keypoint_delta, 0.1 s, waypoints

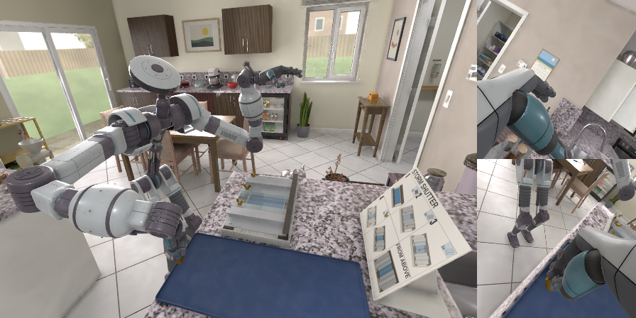R -242 654 595, 0 99 -11, 3 11 99, 0, tips 21 51 152, 34 63 155, 9 65 154. L 246 168 1244, 56 24 -80, -82 33 -47, 119, tips 21 14 152, 30 -130 154, 6 -130 154. Base. Camera 731, -2 44 90, 100 5 0

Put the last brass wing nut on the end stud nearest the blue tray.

R523462525492499493496501493t501507498i498495498m500496498 L500499500501501500500501501 B500501500
